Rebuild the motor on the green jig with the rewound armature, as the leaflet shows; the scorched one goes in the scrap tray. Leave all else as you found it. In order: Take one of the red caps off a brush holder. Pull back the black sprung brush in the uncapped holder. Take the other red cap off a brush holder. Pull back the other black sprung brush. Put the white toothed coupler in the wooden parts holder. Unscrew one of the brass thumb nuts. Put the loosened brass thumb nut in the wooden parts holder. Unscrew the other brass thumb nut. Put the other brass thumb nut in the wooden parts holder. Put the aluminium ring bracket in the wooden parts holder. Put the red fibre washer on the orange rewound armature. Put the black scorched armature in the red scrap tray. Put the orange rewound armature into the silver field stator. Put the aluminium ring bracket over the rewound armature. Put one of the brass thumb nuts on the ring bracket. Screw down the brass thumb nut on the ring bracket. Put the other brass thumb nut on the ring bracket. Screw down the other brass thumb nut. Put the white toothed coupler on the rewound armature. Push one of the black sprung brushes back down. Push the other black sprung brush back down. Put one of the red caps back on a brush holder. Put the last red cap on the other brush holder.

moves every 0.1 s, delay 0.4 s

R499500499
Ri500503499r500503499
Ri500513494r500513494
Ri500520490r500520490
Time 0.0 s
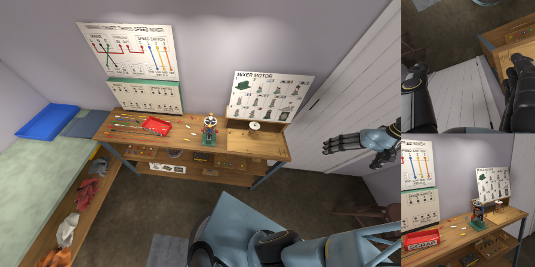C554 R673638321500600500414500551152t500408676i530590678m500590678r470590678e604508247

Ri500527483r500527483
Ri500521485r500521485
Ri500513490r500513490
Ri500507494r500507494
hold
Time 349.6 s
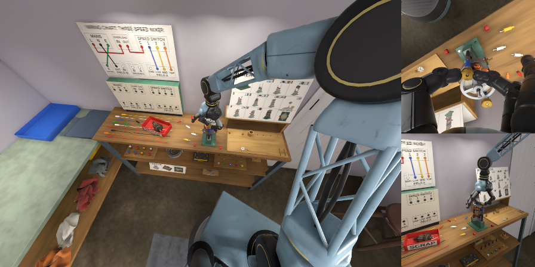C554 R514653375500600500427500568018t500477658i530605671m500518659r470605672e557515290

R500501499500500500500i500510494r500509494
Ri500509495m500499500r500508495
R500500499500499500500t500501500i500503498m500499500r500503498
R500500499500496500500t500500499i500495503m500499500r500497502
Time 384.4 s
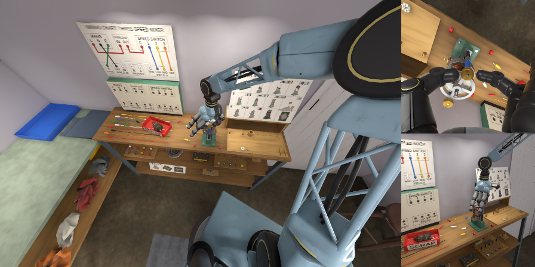C554 R514653374501600500409501458030t500472658i530620661m500525660r470619661e567518294

hold
R500501499500503500500t500503500m500497500
R500500499500505500500t500502500m500499500
R500500499500507500500t500507497i500497503m500490495r500497502
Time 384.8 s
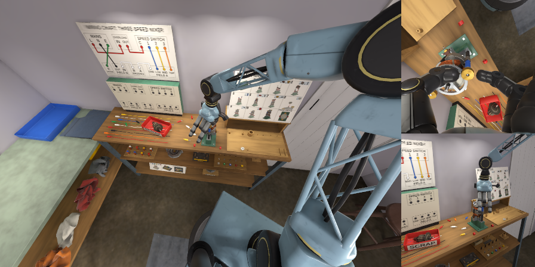C554 R514653374500600500432500427030t500472658i530624657m500525660r470624658e572519296

R500500499500511499500t500501500i500500501m500498500r500500499
R499501499500526499500t500503501m500499501r500501499
R499500500500540500500t500506497i500499501m500489495r500499501
R500500500500546500500t500514492i500495504m500476486r500496504
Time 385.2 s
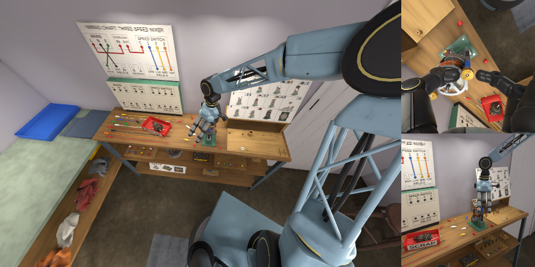C554 R514653374500600500429500429027t500473658i530625657m500524660r470624657e571519296

R500500499500547499500t500515490i500492507m500475484r500492506
R500500499500547499500t500511494i500492506m500481489r500492506
R500499499501546500500t500510496i500492506m500484493r500492506
R500499499501546500500t500506498i500492506m500489496r500492505
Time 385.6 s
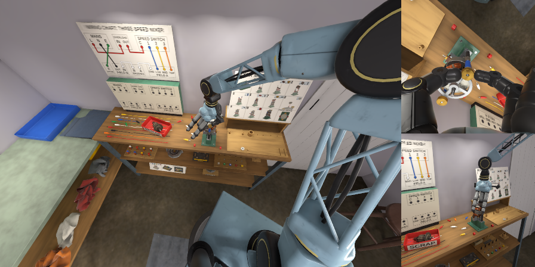C554 R514653374500600500409500459020t500476658i530623658m500519659r470624657e567518294

R500500499500546500500t500504499i500492505m500492498r500492505
R500500499500546500500t500503499i500493504m500494498r500492505
R501500499500542500500t500502499i500496502m500496498r500492505
R500501499500525499500t500502499i500496502m500497498r500493504
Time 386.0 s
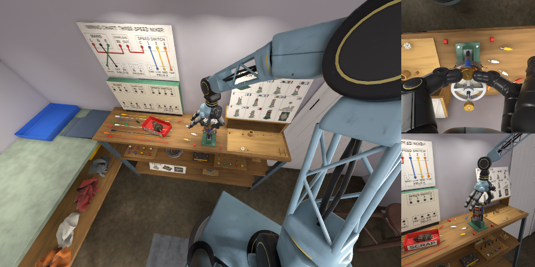C554 R514653375500600500404500528017t500478657i530614666m500518658r470615665e560516292

Rt500501500i500498501m500497499r500497502
Ri500501499m500498499r500503499
Rt500501500i500505497m500499500r500507496
Ri500508495r500509495
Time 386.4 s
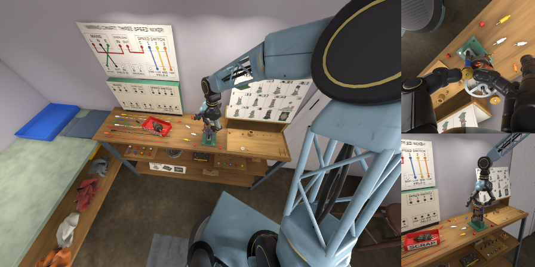C554 R514653375500600500442500581019t500477657i530605671m500519660r470605671e555515289

Ri500508495r500509494
Rt500501500i500508495r500507495
R499502499i500506496r500506496
Ri500504496m500499500r500505497
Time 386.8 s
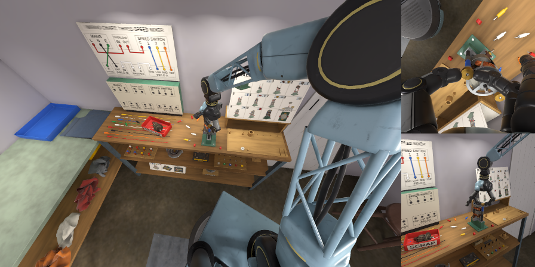C554 R514653375500600500448501585020t500476658i530605671m500519660r470605671e554515289

Ri500503497r500503497
Rr500502498
Ri500503498r500503497
R499501499500499500500t500501500i500501500r500504497
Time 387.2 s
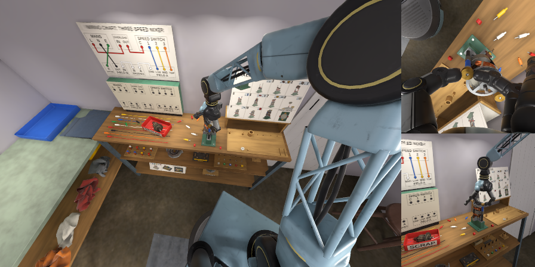C554 R514653375500600500448501585020t500476658i530615665m500519660r470615665e554515289

R499501499500495500500t500499500i500498501m500500499r500503497
R499501499500483500500i500497502m500501500
R499501499500467501500t500499500r500501499
R500501499500457501500t500499500m500502500
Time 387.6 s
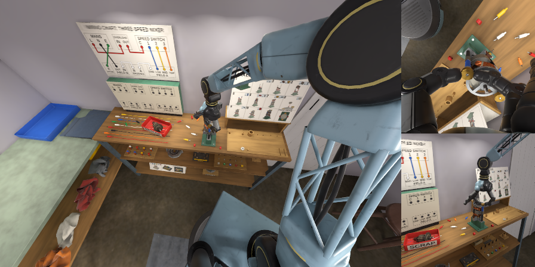C554 R514653375500600500448501585020t500476658i530619662m500519660r470615665e554515289

R500501499500454500500t500498500m500502500
R499500499500453500500t500496500m500504500
R499500498500452500500m500504500r500499501
R500501498500452501500t500498500i500502498r500502499
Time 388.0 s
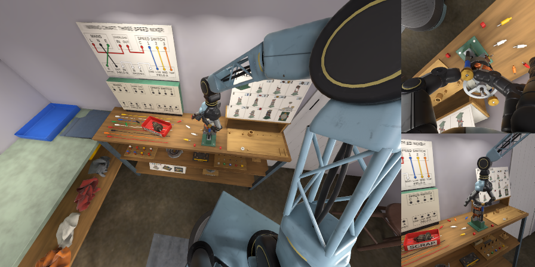C554 R514653375500600499427501569022t500475658i530617663m500520660r470618663e556515290

R499501498500453501500t500501500i500505496r500504497
R499500499500453500500t500501500i500506495r500504496
R500500498501453500500i500505496r500504497
R500501498501463500500i500503497r500503497
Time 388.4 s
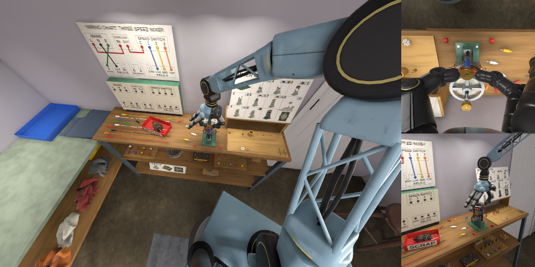C554 R514653375501600500400501505029t500472658i530617663m500524660r470619662e562517293

R500501499500482500500i500502498
hold
hold
Ri500501500
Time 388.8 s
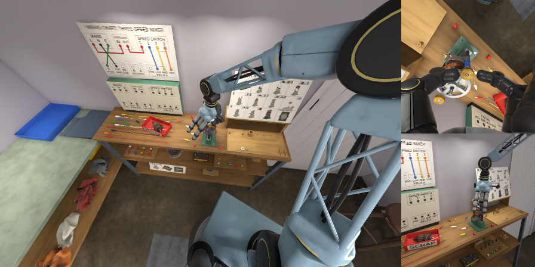C554 R514653374501600500416500446030t500472658i530622659m500526660r470622660e570519295

R500500499500501500500t500503500m500497500
R500500499500503500500t500502499i500499501m500496498
R500501498500506500500t500510495i500496503m500483492r500495504
R500501498500508500500t500502500i500500499m500498500r500501500
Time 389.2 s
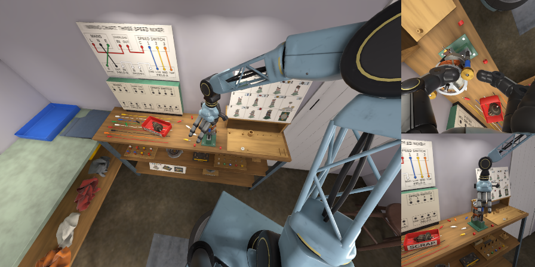C554 R514653374501600500432500427030t500472658i530624657m500526660r470624657e571519296

R499500499500518500500t500502499i500501500m500496499r500501500
R499500500500534500500t500511495i500496503m500483491r500496503
R499500500500544500500t500519489i500494505m500471480r500493506
R500500500500547500500t500516492i500492506m500476485r500490508
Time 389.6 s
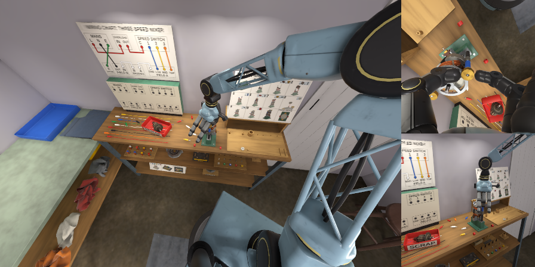C554 R514653374500600500429500429025t500474657i530624658m500522659r470624657e571519296

R500500499500547499500t500515494i500492506m500479489r500494505
R500500499500546499500t500511496i500492506m500483493r500495504
R500500499500546500500t500507498i500492505m500488496r500497502
R500501499500546500500t500505498i500492505m500492497r500497502
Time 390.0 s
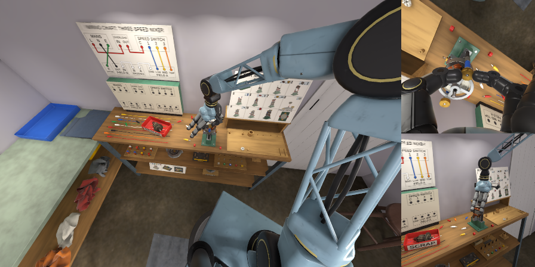C554 R514653374500600500409500459017t500477656i530621660m500518657r470619662e566518294

R500501499500546499500t500503499i500492505m500494498
R500501499500546499500t500502499i500492505m500496498
R500501499501534500500t500501500i500493504m500497499r500502498
R500501499501515500500i500497502m500498499r500505497
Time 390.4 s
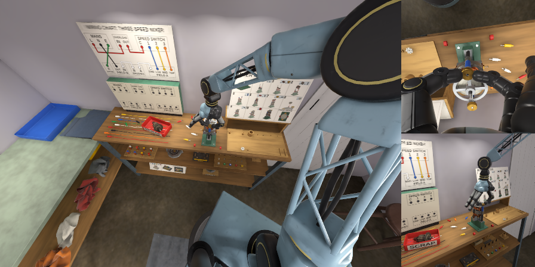C554 R514653375500600499407500536017t500478657i530610667m500518659r470609670e560516291

R500501499500503500500t500501500i500503499m500498500r500507495
Ri500508496m500499500r500510493
Rt500501500i500509495r500506496
R499501499500498500500i500501499m500499500r500503498
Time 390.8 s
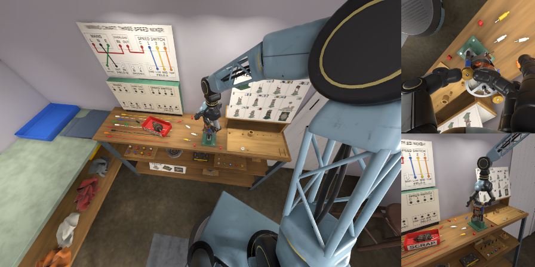C554 R514653375500600500445500584019t500477657i530601673m500519659r470606672e554515289

R499502499500495500500t500500499i500494503m500499500r500496502
R500502499500483500500t500499500m500501500
R500501499500467500500r500497502
R499501499500457500500t500499500
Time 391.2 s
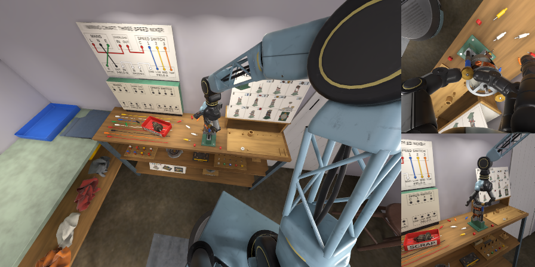C554 R514653375500600499448500585020t500477658i530607670m500519659r470611668e554515289

R499500499500454500500t500498500m500502499
R499500499500453501500t500496500m500504499r500499501
R499500498500452501500t500496500
R500501498500452500500t500498500i500506496m500502500r500505497
